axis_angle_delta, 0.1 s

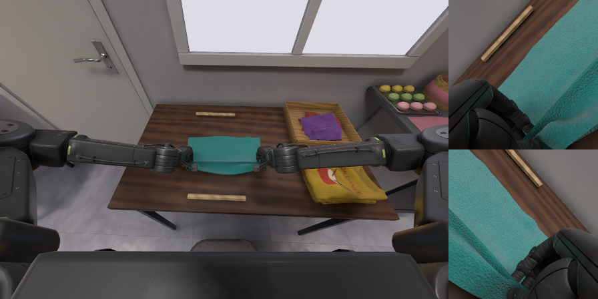R 445 -148 807, 0 0 -100, 99 14 0, 5, tips 13 32 103, 18 49 105, 3 49 105, -11 45 103, -23 45 92. L 446 143 806, 0 0 -100, -99 13 0, 5, tips 14 -30 104, 17 -48 106, 4 -46 105, -11 -41 103, -23 -40 92. Base. Head 0 54. Camera 127 0 1338, 59 0 -81, 0 -100 0

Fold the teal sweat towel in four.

right position: 0.1 0.0 0.2; rotation: -0.01 0.76 0.65 0.7; gripper: 0.0; thumb: 0.2 1.7 -0.7; index: -0.1 -1.1 -0.4; middle: 0.1 -0.5 -0.2; ring: 0.0 -0.1 0.0; little: 0.0 0.0 0.0
left position: 0.0 0.1 0.2; gripper: 0.0; thumb: 0.1 -2.0 -0.8; index: 0.0 1.4 -0.5; middle: 0.0 0.7 -0.3; ring: 0.1 0.1 -0.1; little: 0.0 0.0 0.0
base: 0.0 0.0 0.0
head: 0.2 0.0
